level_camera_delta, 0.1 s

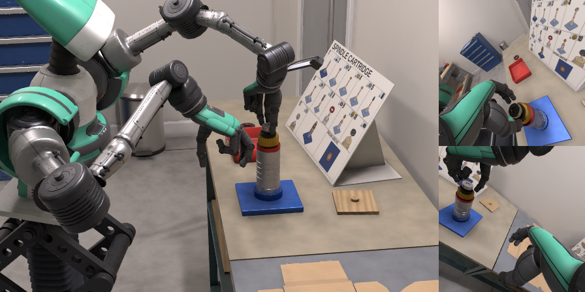R -8 656 1390, 0 100 0, 100 0 8, 67, tips 15 6 125, 24 87 126, 6 87 126, -10 40 66, -21 39 60. L 101 667 1615, 1 100 -1, 25 -1 -97, 42, tips 16 -18 124, 24 -75 125, 7 -75 126, -10 -40 66, -21 -39 59. Camera 875, -1 41 91, 100 2 0

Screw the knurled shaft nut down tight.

R500500500500500500501t500500500i500500500m500499500r500500500l500500500 L501498500499471500500t500500500i500500500r500500499l500500500
